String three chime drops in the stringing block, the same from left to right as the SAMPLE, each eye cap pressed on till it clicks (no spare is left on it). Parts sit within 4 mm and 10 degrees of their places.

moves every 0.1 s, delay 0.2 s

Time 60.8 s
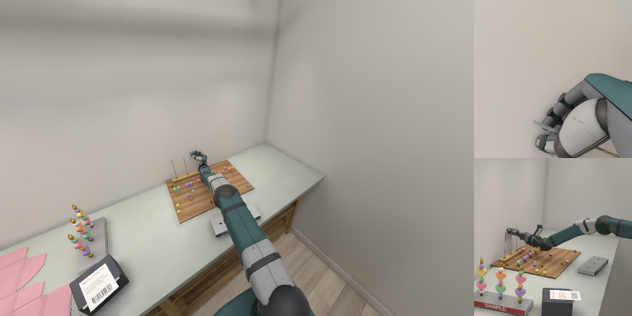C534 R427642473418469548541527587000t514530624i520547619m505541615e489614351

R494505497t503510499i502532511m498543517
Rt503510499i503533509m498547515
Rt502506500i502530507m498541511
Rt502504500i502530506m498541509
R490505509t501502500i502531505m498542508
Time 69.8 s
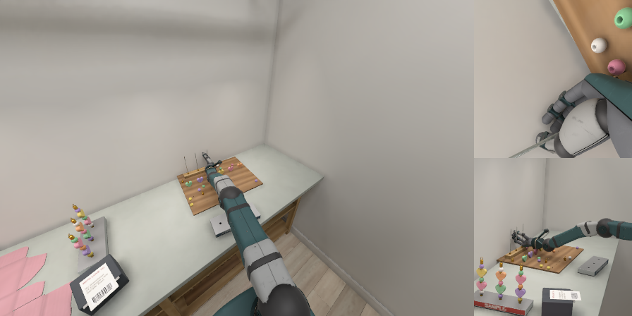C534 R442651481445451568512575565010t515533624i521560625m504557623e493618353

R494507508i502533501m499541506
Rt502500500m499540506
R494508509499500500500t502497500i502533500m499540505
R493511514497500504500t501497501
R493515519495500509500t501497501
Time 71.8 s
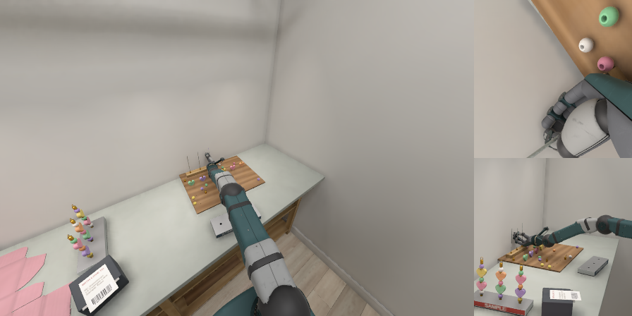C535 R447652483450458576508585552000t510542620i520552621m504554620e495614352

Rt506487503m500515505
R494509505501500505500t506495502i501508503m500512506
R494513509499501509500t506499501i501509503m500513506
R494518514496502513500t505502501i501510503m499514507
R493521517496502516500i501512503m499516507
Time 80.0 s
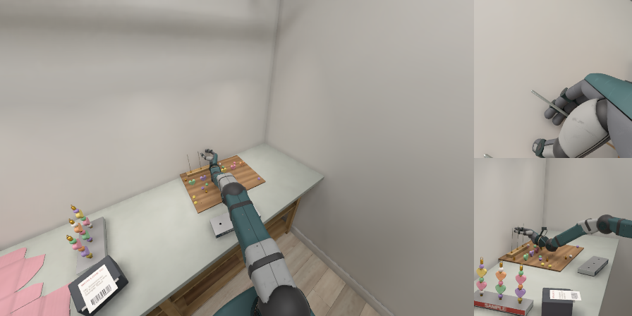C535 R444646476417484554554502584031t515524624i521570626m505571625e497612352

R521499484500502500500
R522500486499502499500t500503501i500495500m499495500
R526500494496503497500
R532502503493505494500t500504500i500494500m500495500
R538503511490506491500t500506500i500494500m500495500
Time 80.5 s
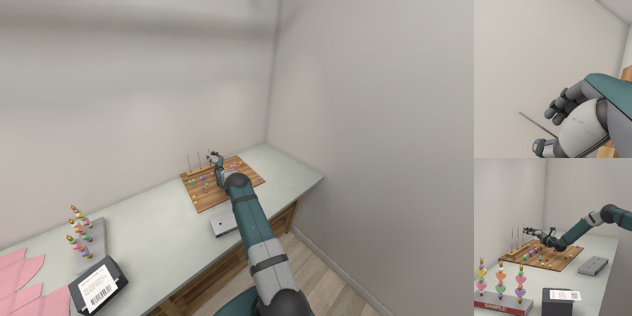C535 R455646468420485557558502582030t515524624i521569626m504570625e500599351

R541504516487506490500t500506500i500494500m500495500
R543503518486506490500i500494500m500495500
R544503518486506490500t500505500i500494500m500494500
R545504519485505489500t500505500i500494500m500494500
R546503519484505489500t500506500i500494500m500494500
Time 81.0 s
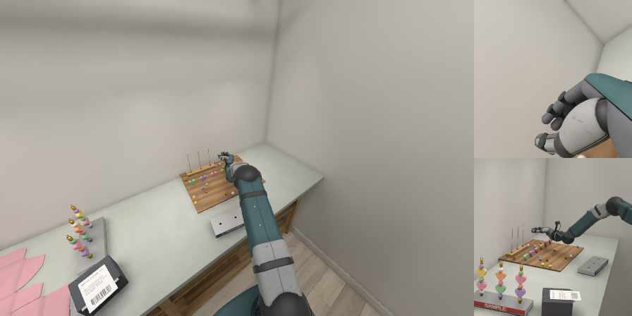C535 R474648474425507566566507575014t515532625i521559626m504562626e509590350

R547504520484504490500t500506500i500494500m500494500
R547504520484504490500t500506500m500494500
R547505520484503490500t500503499m500499499
R546503519485502491500t500507498i499495498m500497499
R540504516487501492500t501513495i499491496m500496498
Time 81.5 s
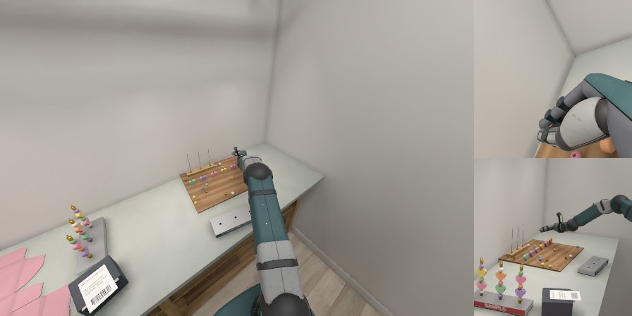C535 R497652484434538565574514566000t515539625i521551626m504552626e518590351

R530503513490501494500t501514495i499491496
R517502507494500497500t501505499i500497499m500499500
Rt501503499
Rt501502499i500498499m501500500
R501500500t501502499
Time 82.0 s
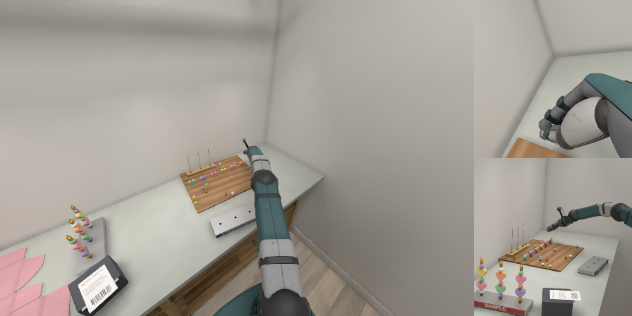C535 R514654490441557557577518561000t514543624i522550625m504550625e524601355

hold
hold
B509500500
Ri499497499 B523500500
R499502502500500500500 B535500500
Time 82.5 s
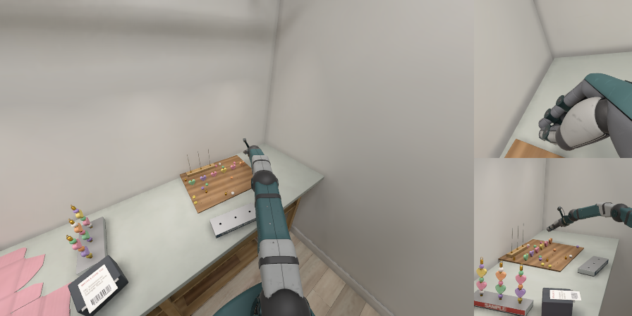C535 R515654491441558557577518561000t515541624i522551625m505550625e524602355

B535500500
B524500500
hold
hold
hold
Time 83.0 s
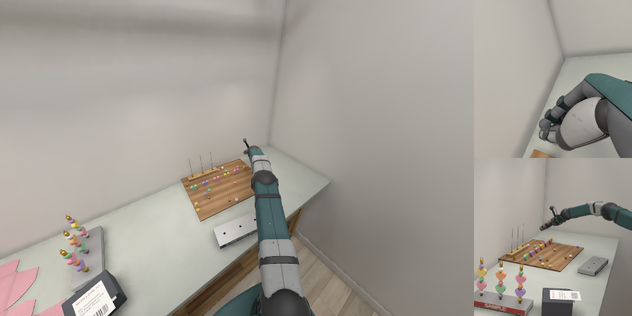C535 R515654490442558557577518561000t515541624i521551625m505550625e525602354

hold
hold
hold
R500511500
R500523502
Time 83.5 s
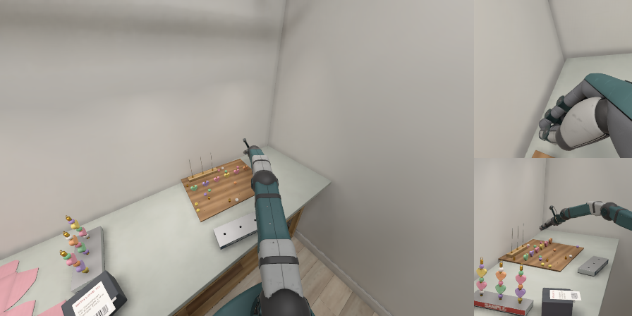C535 R515654491441558557577518561000t515541624i521551625m505550625e524602355

R500531502
R501531502
R500527501500500499500
R500522501
R499515500
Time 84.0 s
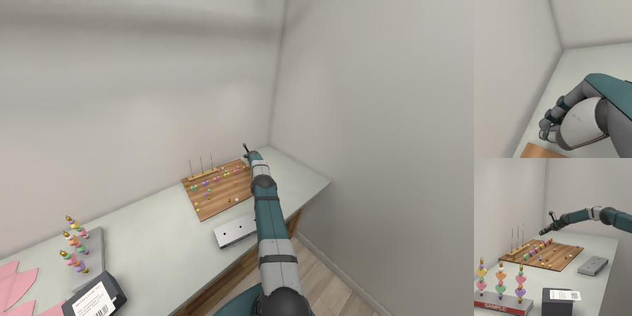C535 R515665491441558557577518561000t515541624i521551625m505550625e524609356

R498511499501500500500i500498499
R497506498
R496503498500499500500
R495501497
R495501497
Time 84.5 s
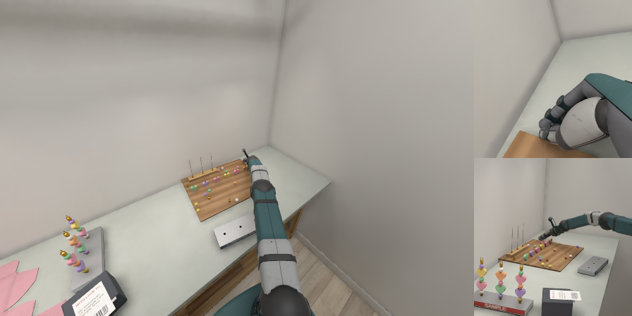C535 R514672491441558557577517562000t515542624i522551625m505550625e524615357

R495500495t500505498i499493498m500499499
R493501494500499500500t501513495i498488496m500495498
R492501492t502518492i498485494m500492496
R491502491499499500500t503518493i498485494
R491502491499499500500
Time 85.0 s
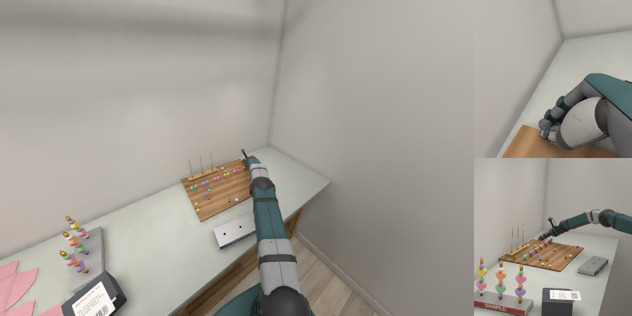C535 R512672489441557557576517562000t514543623i521550625m505554626e523611356

R491502492i496489495
R490502492499499500500
R490502491499499500500
R491502491
R491502491499499500500
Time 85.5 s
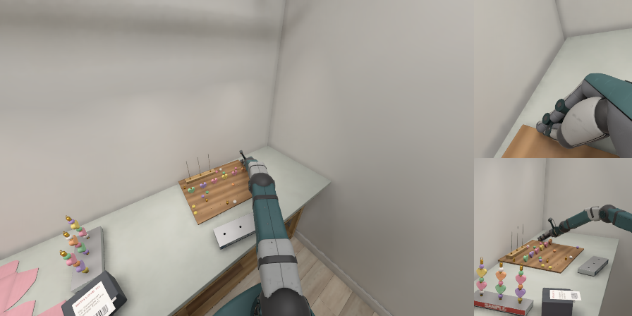C535 R508672486440557556575517564000t513547622i524544624m504554626e522604356

R491502492
R491502492500498500500
R491502491
R491502491
R491502491499499500500
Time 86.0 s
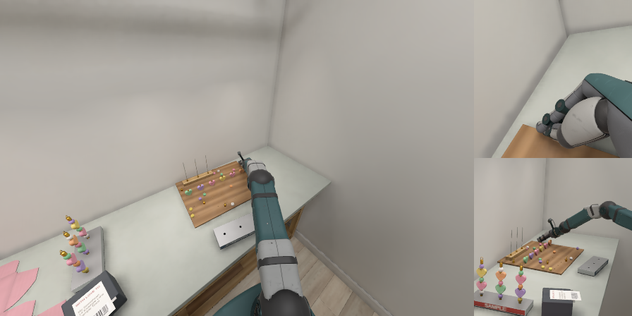C535 R505672482439557555574517565000t513547622i524544623m504554626e520599354

R491502492
R491502492499498500500
R491502492
R493502494
hold
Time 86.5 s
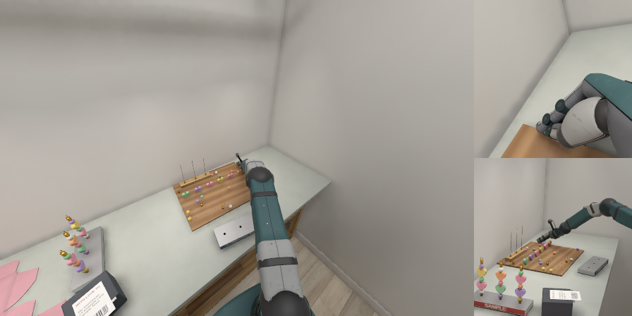C535 R501672478438557553573517566000t513548622i524544623m504554626e519595353

hold
R496502495
R494502492499499500500
R492502490
R493502490499499500500
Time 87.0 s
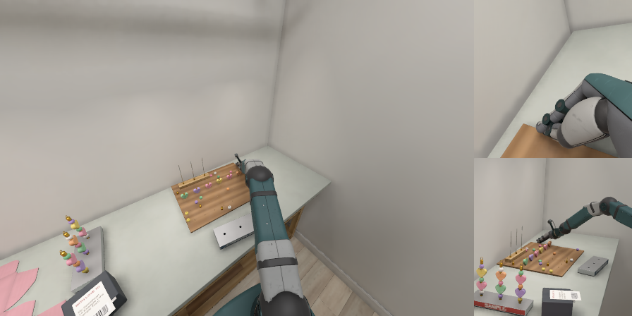C535 R500672477437557553572517567000t513548622i524544623m504554627e518594352

R492502490
R492502490500499500500
R492502490
R492502490499499500500
R492502490499498500500
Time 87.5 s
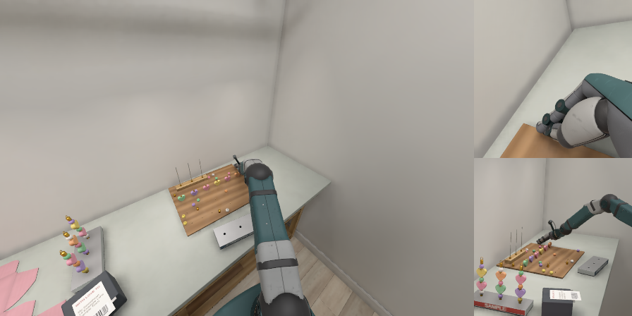C535 R497672472437557552571517568000t513548622i524544623m504554626e517590351

R492501490
R492501490
R492501491499499500500
R493501491
R493501490499499500500
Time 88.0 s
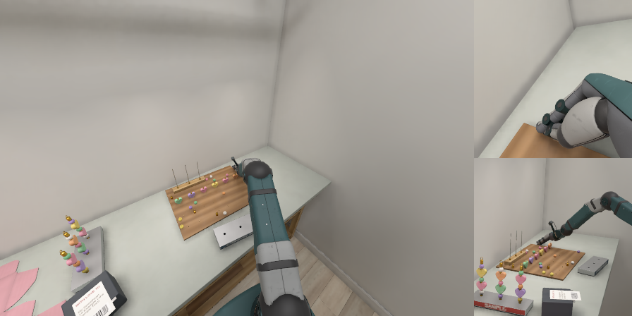C535 R494672468436557551570517569000t513548622i524544623m504554626e516586350

R492501490500499500500
R493501491
R499501496
R505500501
R507495504499501500500
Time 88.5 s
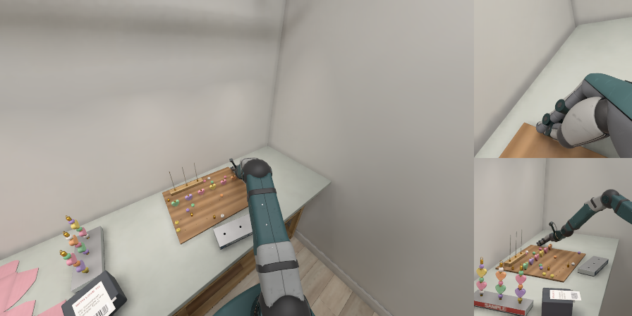C535 R491672464435557550569517570000t513548622i524544623m504554626e515583348

R506487504t503506498i497499499m500494497
R503474502t503507498
R499464500
R493459495500499500500t504502499i499502500m501498498
R487458489500498500500t504491501i500512502m501507500
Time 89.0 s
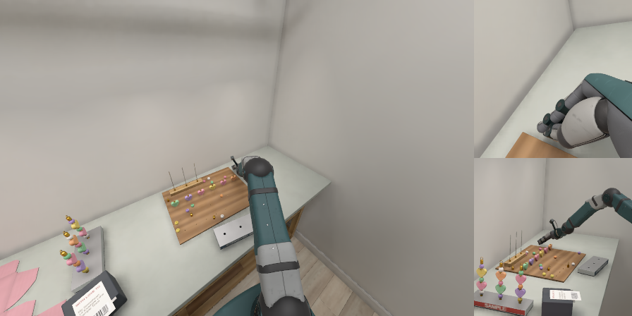C535 R493667465436558550570518569000t512547622i522545624m503552626e516581347

R481459484500497500500t504484502i501518503m501511500
R476460480500496500500t504483502i501517501m500511500
R473462479500495499500i500511500m500506500
R473463479500495499500
R478469483500496500500
